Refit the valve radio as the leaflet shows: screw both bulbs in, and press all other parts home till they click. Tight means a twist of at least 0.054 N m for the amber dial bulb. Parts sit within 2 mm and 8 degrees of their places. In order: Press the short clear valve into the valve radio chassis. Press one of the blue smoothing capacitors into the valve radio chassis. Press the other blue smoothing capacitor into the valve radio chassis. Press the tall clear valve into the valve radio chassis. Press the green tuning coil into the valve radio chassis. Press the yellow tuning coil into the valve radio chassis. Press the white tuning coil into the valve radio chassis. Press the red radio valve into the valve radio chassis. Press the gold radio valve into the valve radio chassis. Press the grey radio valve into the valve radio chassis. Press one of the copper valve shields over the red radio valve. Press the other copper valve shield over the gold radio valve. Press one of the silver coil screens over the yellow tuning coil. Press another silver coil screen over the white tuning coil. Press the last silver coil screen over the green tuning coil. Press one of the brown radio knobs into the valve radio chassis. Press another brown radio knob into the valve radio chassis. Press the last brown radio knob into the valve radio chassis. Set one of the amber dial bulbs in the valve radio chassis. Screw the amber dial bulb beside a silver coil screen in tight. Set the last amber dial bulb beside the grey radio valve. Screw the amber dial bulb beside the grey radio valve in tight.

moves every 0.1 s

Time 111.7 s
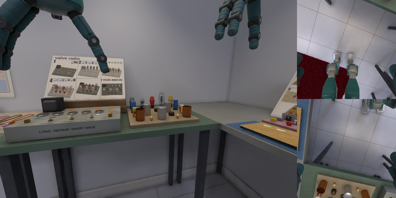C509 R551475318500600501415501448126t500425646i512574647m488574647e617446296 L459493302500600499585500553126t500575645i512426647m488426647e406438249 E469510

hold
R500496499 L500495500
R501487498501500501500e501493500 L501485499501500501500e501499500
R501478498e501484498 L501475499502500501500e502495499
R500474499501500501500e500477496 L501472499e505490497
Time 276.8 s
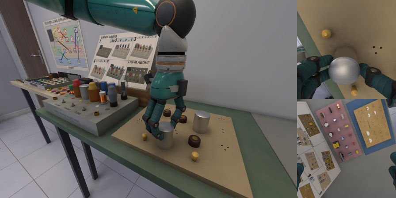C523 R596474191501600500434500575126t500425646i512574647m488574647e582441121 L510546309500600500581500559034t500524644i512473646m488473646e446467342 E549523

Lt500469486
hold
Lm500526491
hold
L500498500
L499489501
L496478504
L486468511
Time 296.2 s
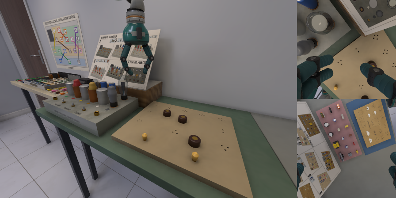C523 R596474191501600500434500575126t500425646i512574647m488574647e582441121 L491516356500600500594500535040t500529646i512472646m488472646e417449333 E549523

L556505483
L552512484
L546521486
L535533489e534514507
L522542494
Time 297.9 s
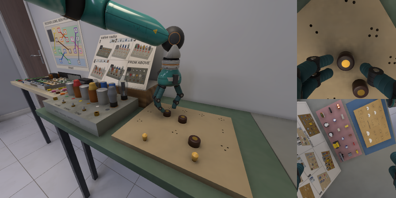C523 R596475191501600500434500575126t500425646i512574647m488574647e582441121 L517551348500600500593500536038t500528646i512473646m488473646e446467342 E549523

L501514500t500497500i500503500
L500512499t500494498i500504499m500504499
L500509500t500486496i500510498m500510498
L500505500t500498500i500502500m500501500
L500502500t500494499i500505499m500505499
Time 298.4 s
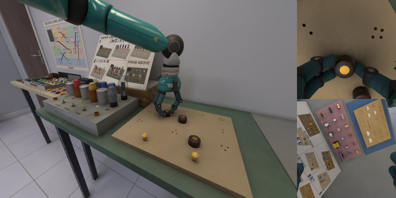C523 R596475191501600500434500575126t500425646i512574647m488574647e582441121 L518555348500600500593500535026t500521644i512478646m488478646e448470342 E549523

Lt500499500i500502500m500501500
Lt500485495i500512497m500512497
Lt500474488i500521492m500520493
Lt500471485i500524490m500523491
Lt500471484i500525490m500524491
Lt500471485
hold
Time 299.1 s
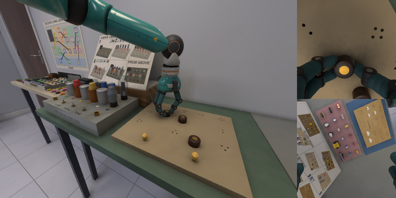C523 R596475191501600500434500575126t500425646i512574647m488574647e582441121 L518555348500600500593500535021t500518643i512479646m488480645e448470342 E549523

hold
L500490500
L500476500
L500460500e494478499
L499449499
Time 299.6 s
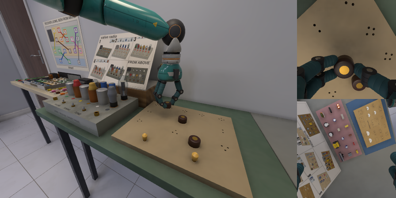C523 R596475191501600500434500575126t500425646i512574647m488574647e581441121 L517543348500600500593500536021t500518644i512479646m488480646e446465342 E549523

L493447501
L485453501
L471462503
L459473504
L449485504
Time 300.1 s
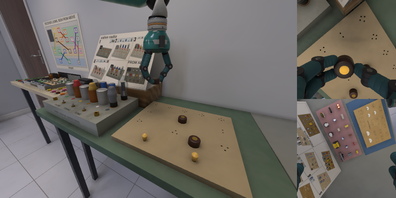C523 R596475191501600500434500575126t500425646i512574647m488574647e581441121 L503521349501600500593499535021t500518644i512479646m488480646e431453339 E549523

L443494504
L441498505
L441500506
L441501505
L442501504
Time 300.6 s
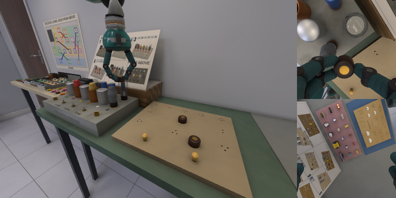C523 R596475191501600500434500575126t500425646i512574647m488574647e581441121 L470521351501600500593499536021t500518644i512480646m488480646e404446325 E549523

L442500505
L441500505e468489465
L441500505500500501500e471492465
L442500505
L442501505
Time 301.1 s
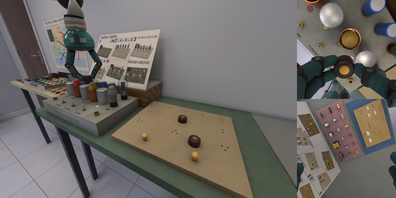C523 R596474191501600500434500575126t500425646i512574647m488574647e582441121 L437521354500600500593500536021t500518644i512480646m488480646e387439306 E549523

L441503505
L444509505
L448516505e491500483
L460526504e495504494
L474533503
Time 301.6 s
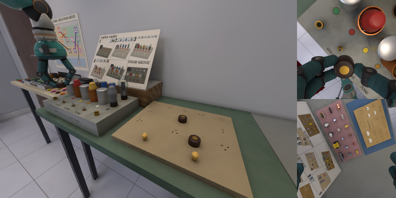C523 R596474191501600500434500575126t500425646i512574647m488574647e582441121 L411530356500600500593500536021t500518644i512479646m488480646e381438295 E549523

L487530501
L496522500
L500511500
hold
hold
hold
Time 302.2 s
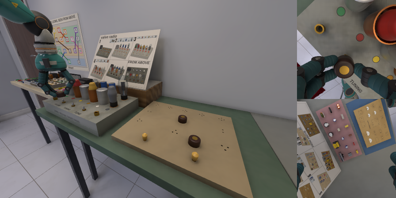C523 R596474191501600500434500575126t500425646i512574647m488574647e582441121 L408538356500600500593500536021t500518644i512479646m488480646e383439298 E549523

L500502500501500500500
L501505500502500499500
L501507500502500499500
L500507499502500499500
L500508500
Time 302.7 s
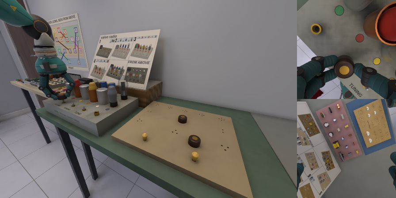C523 R596474191501600500434500575126t500425646i512574647m488574647e582441121 L409540356501600503594498535021t500518644i512479646m488480646e383439298 E549523

L500508500
L500508500
L500507500
L500507500
L500507500
